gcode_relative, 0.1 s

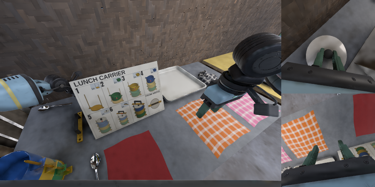R 389 -244 1014, 1 0 -100, -34 94 0, 61. L 635 320 857, 48 -33 -81, -57 -82 0, 25. Base. Head 0 46. Camera 197 0 1305, 70 0 -72, 0 -100 0

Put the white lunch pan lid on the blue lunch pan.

T2 G91 G1 X-7.9 Y8.3 Z11.1 A0.0 B0.0 C0.0 S0.0
